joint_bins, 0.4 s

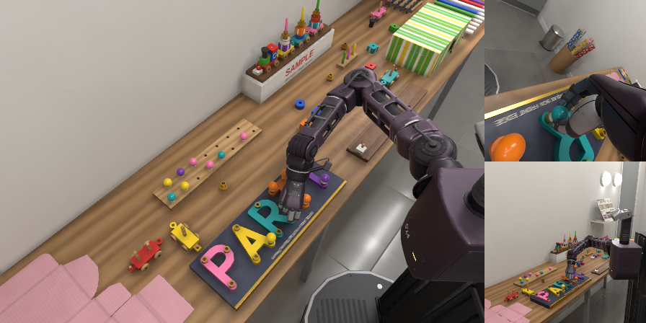R joints 70 74 -86 128 94 -47 -35, 363 -161 77, 6 1 -100, 17 99 2, 18, tips 13 23 104, 20 54 105, 6 54 105, -8 35 47, -18 35 43. Torso joints 646. Base. Camera 486 366 994, 2 -61 -79, -100 -3 -1

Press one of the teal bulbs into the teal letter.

125 127 127 127 125 131 127 11 128 128 128 128 128 128 128 128 128 128 128 128 128 128 128 128 128 128 128
